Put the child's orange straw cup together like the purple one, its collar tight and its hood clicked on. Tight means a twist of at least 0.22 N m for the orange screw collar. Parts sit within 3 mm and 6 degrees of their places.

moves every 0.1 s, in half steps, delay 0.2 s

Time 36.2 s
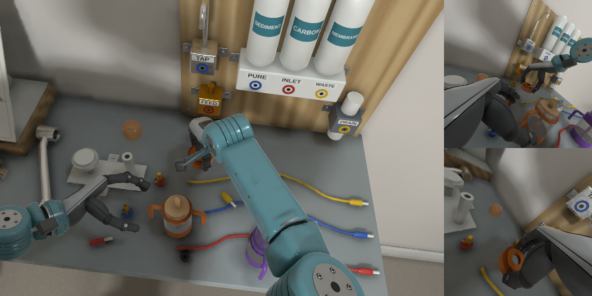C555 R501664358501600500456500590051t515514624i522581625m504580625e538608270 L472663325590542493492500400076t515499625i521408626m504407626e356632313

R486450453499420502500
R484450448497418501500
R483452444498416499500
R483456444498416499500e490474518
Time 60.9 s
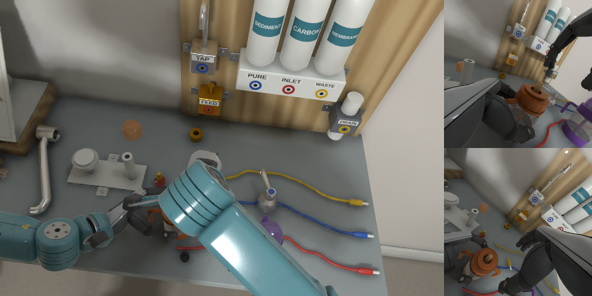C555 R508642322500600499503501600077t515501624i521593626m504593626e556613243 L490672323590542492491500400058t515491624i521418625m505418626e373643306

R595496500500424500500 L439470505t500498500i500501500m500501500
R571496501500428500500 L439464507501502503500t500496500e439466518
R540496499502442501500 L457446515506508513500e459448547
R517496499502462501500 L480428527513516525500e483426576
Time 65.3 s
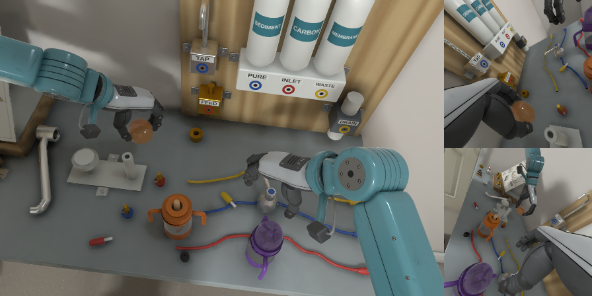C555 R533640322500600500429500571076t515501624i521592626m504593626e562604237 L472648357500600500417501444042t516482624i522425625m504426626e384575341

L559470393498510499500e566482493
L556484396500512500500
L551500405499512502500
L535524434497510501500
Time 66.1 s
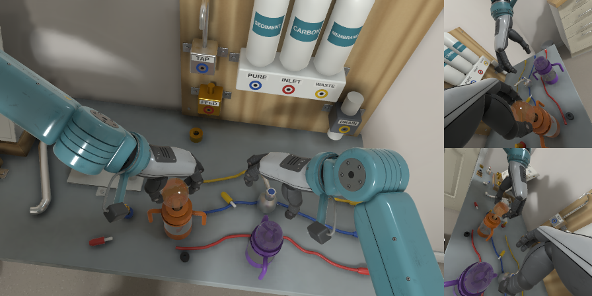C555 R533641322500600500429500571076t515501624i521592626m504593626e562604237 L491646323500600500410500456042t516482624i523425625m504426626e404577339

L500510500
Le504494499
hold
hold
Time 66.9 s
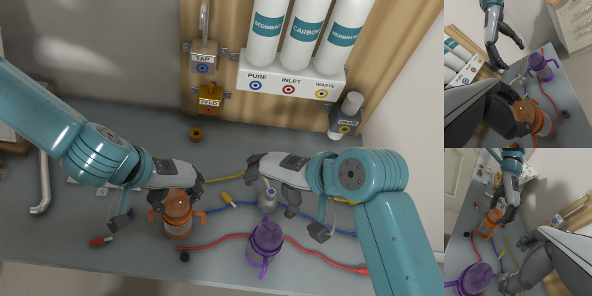C555 R533641322500600500429500571076t515501624i521592626m504593626e562605237 L491651322500600500410500456042t516482624i523425625m504426626e405579339

L500518500
L500518500t504464489i498524494m501514496
L500520500t503468491i497521495m501512497
L498524499t504464489i497524494m500514496
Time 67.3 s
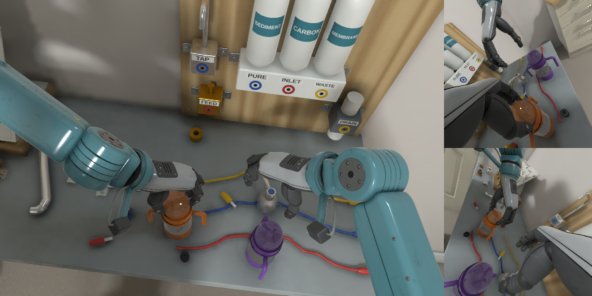C555 R533641322500600500429500571076t515501624i521592626m504593626e562605237 L491654322501600500410501456042t516482624i523425625m504426625e405581339

L498528499t503460486i498526492m500515495
L497532501
L496534501t503460487
hold
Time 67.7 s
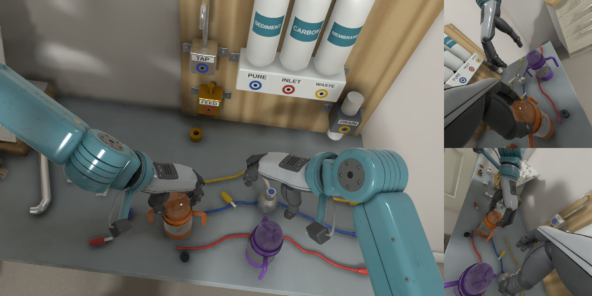C555 R533641321500600500429500571076t515501624i521592626m504593626e562605237 L492655322501600500410501456042t515483624i521426625m503427625e405582339

hold
hold
L496516501499498504500t501478496i500513498m501507499
L496504501t500499500i500500501m500501500
L496502501t500501500i500499500m500499500
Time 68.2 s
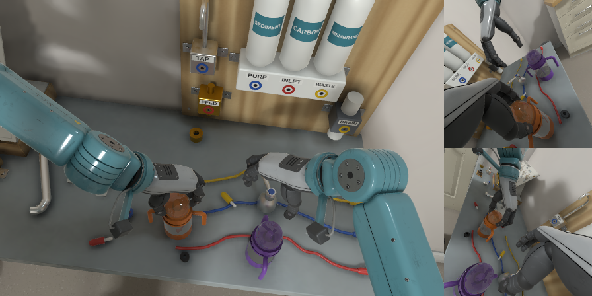C555 R533641321500600500429500571076t515501624i521592626m504593626e562605237 L492655322502600500410502456042t515484624i521426625m503427624e405583339

L496504501499502502500t500501500i499499500m500499500
Lt500501500i499499500m500498500
L498498499500498500500t500501500i500499500
L498474499t500507499i500493499m500492500
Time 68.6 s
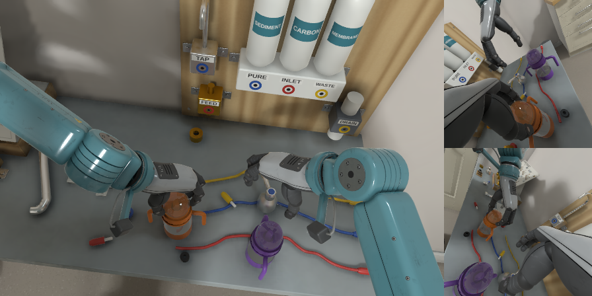C555 R533641322500600500429500571076t515501624i521592626m504593626e562605237 L491655322500600500410500457047t515486624i521424625m503425624e405582339

L498446499500500500500t500510500i500485500m501485501e498458499
L495428496i500487500m501488501
L485428489i500494500
L456440475t500501500i500501500
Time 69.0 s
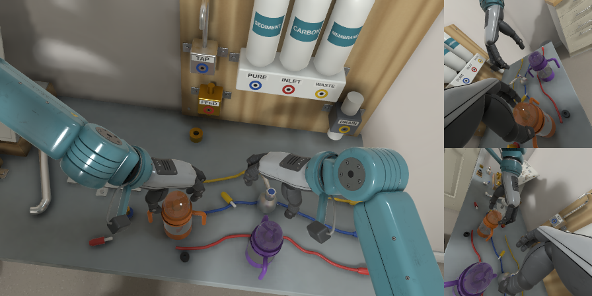C555 R533640322500600500429500571076t515501624i521592626m504593626e562605237 L491647322500600500410500456066t515494624i521412625m503414625e404575339

L431452460
L433468461i500501500
L453482471e470478501
L475492485e485486499
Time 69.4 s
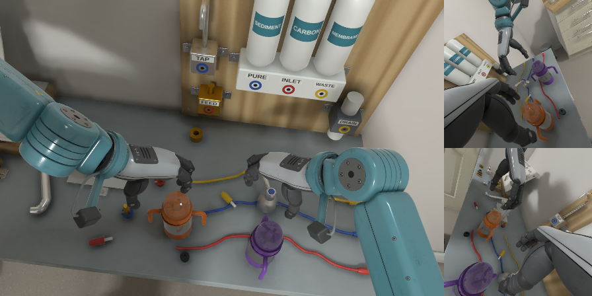C555 R533641322500600500429500571076t515501624i521592626m504593626e562605237 L481635316501600500410501456070t515496624i521411625m504411625e395569340

hold
hold
hold
hold
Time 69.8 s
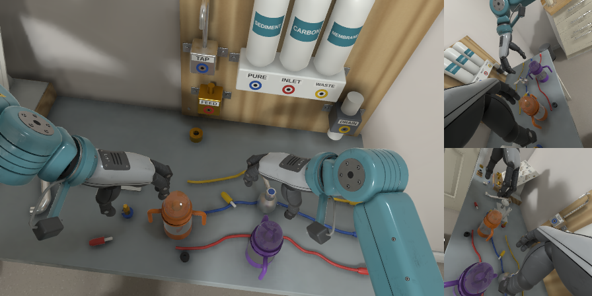C555 R533641322500600500429500571076t515501624i521592626m504593626e562605237 L476634314500600500410500456070t515496624i521411625m504411625e393567340

hold
hold
hold
hold
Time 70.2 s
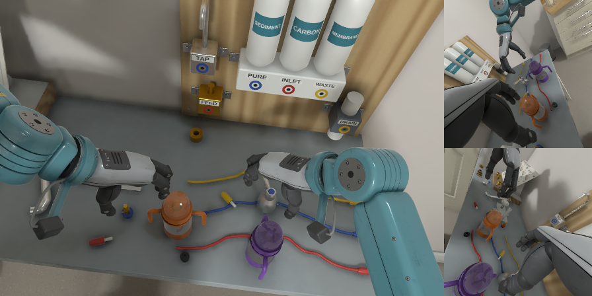C555 R533641322500600500429500571076t515501624i521592626m504593626e562605237 L476634314500600500410500456070t515496624i521411625m504411625e393567340

hold
hold
hold
hold
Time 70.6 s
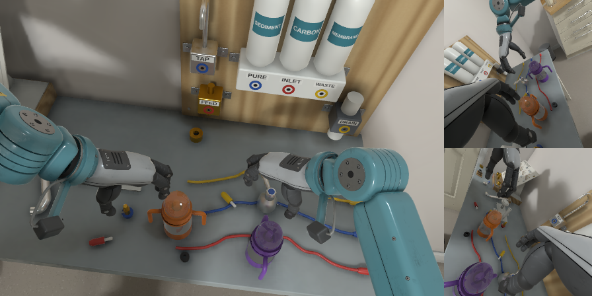C555 R533641322500600500429500571076t515501624i521592626m504593626e562605237 L476634314500600500410500456070t515496624i521411625m504411625e393567340

hold
hold
hold
hold
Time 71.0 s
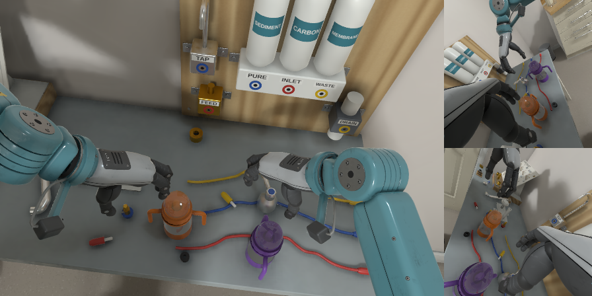C555 R533641322500600500429500571076t515501624i521592626m504593626e562605237 L476634314500600500410500456070t515496624i521411625m504411625e393567340

done
